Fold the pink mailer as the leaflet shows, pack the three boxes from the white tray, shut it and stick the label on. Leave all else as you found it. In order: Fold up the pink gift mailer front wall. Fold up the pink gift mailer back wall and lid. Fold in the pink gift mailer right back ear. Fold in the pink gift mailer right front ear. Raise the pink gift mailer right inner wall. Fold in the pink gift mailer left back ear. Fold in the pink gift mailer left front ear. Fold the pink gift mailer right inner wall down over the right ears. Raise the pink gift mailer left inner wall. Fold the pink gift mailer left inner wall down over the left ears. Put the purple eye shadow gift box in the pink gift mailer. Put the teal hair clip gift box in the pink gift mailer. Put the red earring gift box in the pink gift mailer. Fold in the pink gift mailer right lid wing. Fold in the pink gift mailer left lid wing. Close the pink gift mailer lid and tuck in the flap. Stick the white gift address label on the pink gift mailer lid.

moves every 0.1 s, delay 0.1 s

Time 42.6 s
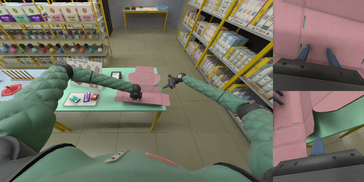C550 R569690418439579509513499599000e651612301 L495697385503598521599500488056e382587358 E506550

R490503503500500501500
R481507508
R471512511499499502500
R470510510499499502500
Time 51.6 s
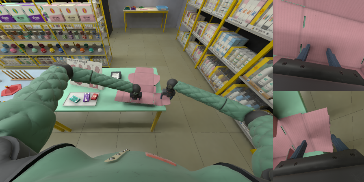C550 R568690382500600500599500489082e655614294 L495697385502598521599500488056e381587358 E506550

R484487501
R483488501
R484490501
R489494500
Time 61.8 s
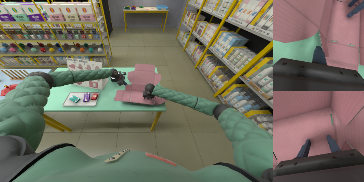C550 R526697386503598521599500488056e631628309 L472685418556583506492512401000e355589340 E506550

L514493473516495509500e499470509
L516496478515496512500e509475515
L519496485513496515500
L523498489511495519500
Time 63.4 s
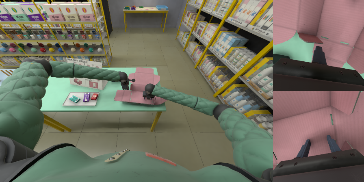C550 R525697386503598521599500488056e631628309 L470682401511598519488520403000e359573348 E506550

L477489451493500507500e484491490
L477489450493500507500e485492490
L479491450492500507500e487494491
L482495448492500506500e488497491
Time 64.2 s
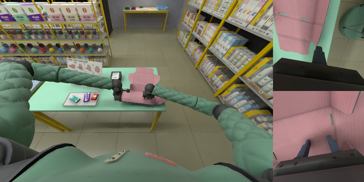C550 R525697386503598521599500487056e631628310 L458682364500600501487501401000e348571340 E506550

L514531499499500499500
L512514519499500495500e512508508
L510497532499499491500
L512490536499499488500
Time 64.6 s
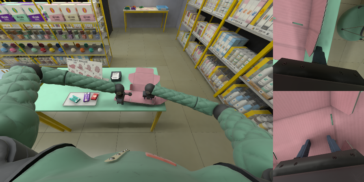C550 R525697386503598521599500487056e630628310 L463689370506600499487500401000e352575342 E506550

L518490532499500486500
L525489530498500485500
L531491523498500489500
L535494514499500497500e528505520
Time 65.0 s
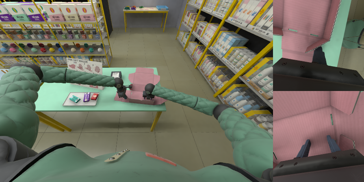C550 R525697386503598521599500487056e631628310 L472686382524597496487499401000e354577343 E506550

L537498503499501504500e538502527
L535501491499501508500e540501527
L530505483499500508500
L525509477500500506500
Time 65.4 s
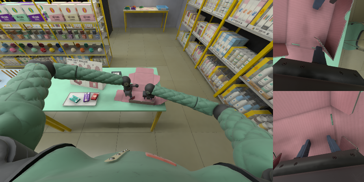C550 R525697386503598521599500487056e630628309 L485687380516599494487496401000e367577352 E506550

L510507485501500503500
L485497509
L465487526502500502510
L455484527503500504508e479482491
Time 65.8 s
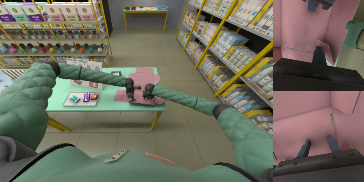C550 R525697386503598521599500487056e630628309 L480686383511599496487498401000e366577352 E506550

L462478523504500507530e486477496
L480465525503500508500
L499461528502500508540
L511468528501500506540
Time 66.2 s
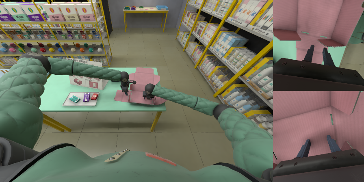C550 R525697386503598521599500487056e631628310 L473675393503600500487500401051e364567352 E506550

L517483523500500503540
L518491521500500501540
L515495516e522501512
L508497507
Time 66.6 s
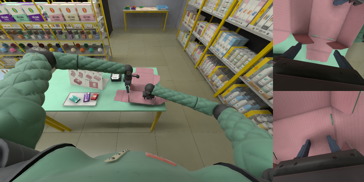C550 R525697386503598521599500487056e630628309 L479670401500600500487500401110e371565356 E506550

L503498502
hold
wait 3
L499499499
hold
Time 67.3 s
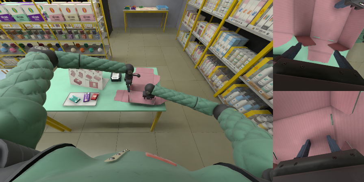C550 R525697386503598521599500487056e630628309 L479670402500600500487500401110e372565357 E506550

hold
hold
L501501505499499501500
L501502513497499501500
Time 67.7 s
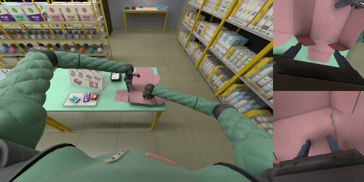C550 R525697386503598521599500487056e630628309 L479670402500600500487500401110e373565357 E506550

L502504520495500501500
L502506521494500500500
L502511512493500501500
L499514500492500501500
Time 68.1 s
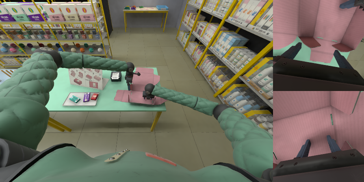C550 R525697386503598521599500487056e630628309 L480673410499600492487492401110e378568360 E506550

L498509486496500501500e506506502
L497501477501500500500
L497497473503500500500
L496499473
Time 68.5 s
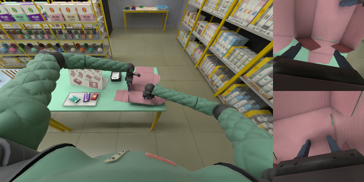C550 R525697385503598521599500487056e630628309 L479675404498599489487489401110e376568358 E506550

L496501474499500500500
L497502475496500500500
L497504476494500501500e502506500
L497506479494500501500e504506501
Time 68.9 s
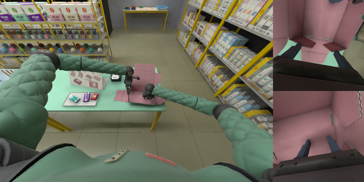C550 R525697386503598521599500487056e631628309 L478676393498599486488486402110e373569357 E506550

L498506486499500500500
L499506494503500499493
L500506502504500500500
L502505507503500500476
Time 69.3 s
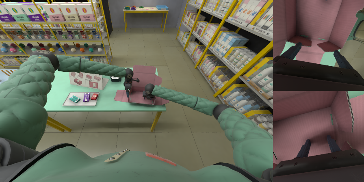C550 R525697386503598521599500487056e630628310 L477678391499599489487489401109e371569356 E506550

L504507509506500499500
L506507509509500499491
L512508504507500499500
L519507500
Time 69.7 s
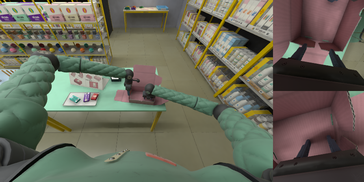C550 R525697386503598521599500487056e631628310 L480679395500600499488499401076e373570357 E506550

L515507498e517505508
Le511504505
hold
hold
